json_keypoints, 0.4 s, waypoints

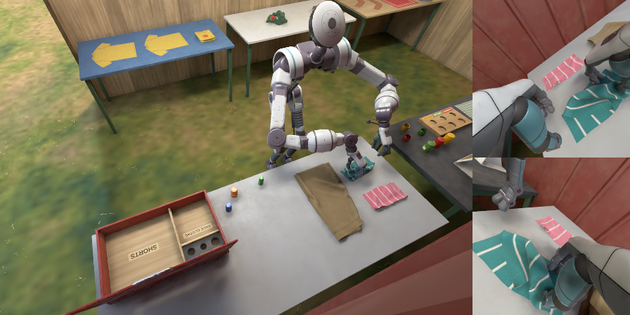R 714 21 31, 0 -1 -100, 96 28 0, 49, tips 21 24 153, 30 93 155, 6 93 155. L 675 220 102, -1 1 -100, -100 7 1, 48, tips 21 -24 153, 30 -92 155, 6 -92 154. Base. Camera 1280 -1078 1369, -57 25 -78, 39 92 0
{"right": {"points": [713.4, 21.4, 151.5, 680.6, 11.0, 31.5, 746.7, 30.1, 31.5], "thumb": [21.4, 23.6, 153.0], "index": [29.9, 92.7, 154.8], "middle": [5.8, 92.9, 154.6]}, "left": {"points": [676.1, 219.1, 221.8, 640.9, 222.3, 102.2, 708.9, 217.7, 101.5], "thumb": [21.3, -23.7, 153.5], "index": [30.2, -92.3, 155.0], "middle": [5.5, -92.3, 154.5]}, "base": [0.0, 0.0, 0.000]}

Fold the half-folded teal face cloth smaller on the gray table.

{"right": {"points": [713.6, 21.4, 149.2, 684.6, 12.0, 29.2, 743.3, 29.0, 29.2], "thumb": [21.4, 28.6, 153.0], "index": [29.9, 86.7, 154.8], "middle": [5.8, 87.9, 154.6]}, "left": {"points": [676.1, 219.2, 221.8, 640.8, 222.4, 102.2, 708.9, 217.8, 101.4], "thumb": [21.2, -24.0, 153.4], "index": [30.2, -92.2, 155.0], "middle": [5.5, -92.2, 154.5]}}
